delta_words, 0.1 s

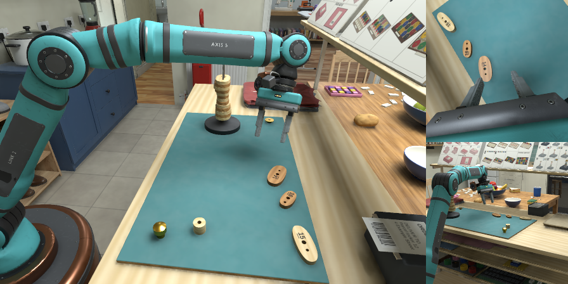R 159 347 610, -19 91 -37, -90 -1 45, 60. Camera 461, 0 52 86, 100 0 0

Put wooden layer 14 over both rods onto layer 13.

R right 21 down 38 near 38 tipnear 6 cw 3 tipleft 2
